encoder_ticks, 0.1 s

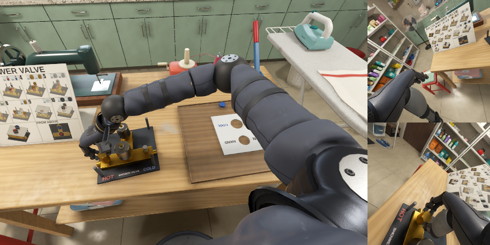R joints 82 22 -99 95 72 -42 15, 509 58 78, -1 0 -100, 43 90 0, 20, tips 12 28 124, 26 63 126, 5 62 125, -10 41 57, -22 42 51. L joints -38 62 86 133 86 -104 23, 292 466 313, 0 0 -100, -98 -18 0, 96, tips 15 12 123, 21 -106 124, 4 -106 125, -13 -107 122, -28 -104 102. Torso joints 646. Base. Head -30 50. Camera 117 -39 593, 56 -32 -77, -50 -87 0
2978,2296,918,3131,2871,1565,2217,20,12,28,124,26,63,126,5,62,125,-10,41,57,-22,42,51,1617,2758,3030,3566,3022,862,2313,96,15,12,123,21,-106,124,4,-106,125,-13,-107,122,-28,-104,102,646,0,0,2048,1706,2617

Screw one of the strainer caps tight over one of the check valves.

2933,2282,957,3188,2627,1433,2571,5,20,64,108,21,44,119,5,47,117,-10,43,56,-21,42,51,1616,2754,3029,3565,3020,865,2309,96,15,12,123,21,-106,124,4,-106,125,-13,-107,122,-28,-104,102,647,0,0,2048,1706,2617
